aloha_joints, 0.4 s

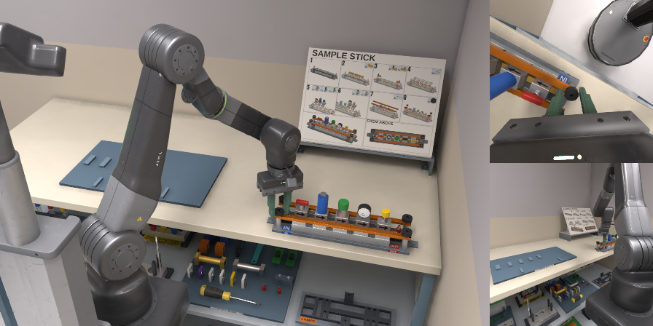R joints 34 34 94 0 52 112, 400 -303 65, 0 0 -100, -56 83 0, 31. Torso joints 466. Base. Camera -699 -518 933, 81 23 -54, 26 -96 -1
[0.586, 0.590, 1.646, 0.004, 0.905, 1.955, 0.28, 0.466, 0.000, 0.000, 0.000]

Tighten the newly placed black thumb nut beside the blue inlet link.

[0.572, 0.524, 1.620, 0.004, 0.997, 1.970, 0.28, 0.466, 0.000, 0.000, 0.000]
